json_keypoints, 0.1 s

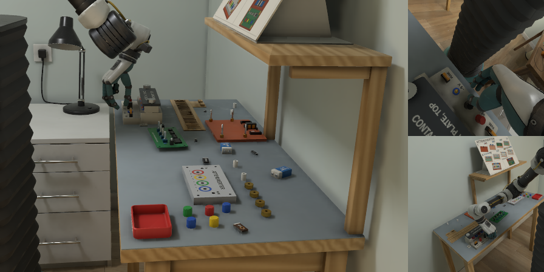R 255 -388 42, 3 -18 -98, -50 85 -17, 16, tips 19 33 123, 23 64 126, 6 64 125, -10 41 66, -21 39 59. Base. Camera -1392 -639 474, 95 -1 -31, 0 -100 4
{"arm": {"points": [251.0, -365.5, 159.9, 263.5, -402.8, 45.2, 245.7, -372.2, 38.9], "thumb": [18.8, 32.9, 123.4], "index": [23.4, 64.1, 125.7], "middle": [6.4, 63.5, 125.4], "ring": [-9.8, 40.7, 65.6], "little": [-21.1, 39.2, 59.4]}, "base": [0.0, 0.0, 0.000]}

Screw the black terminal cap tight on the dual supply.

{"arm": {"points": [261.2, -365.6, 159.9, 274.2, -403.9, 45.3, 255.4, -371.6, 38.7], "thumb": [14.9, 30.4, 123.9], "index": [23.4, 64.0, 125.7], "middle": [6.5, 63.5, 125.4], "ring": [-9.8, 40.5, 65.1], "little": [-21.6, 39.5, 59.4]}, "base": [0.0, -0.1, 0.000]}
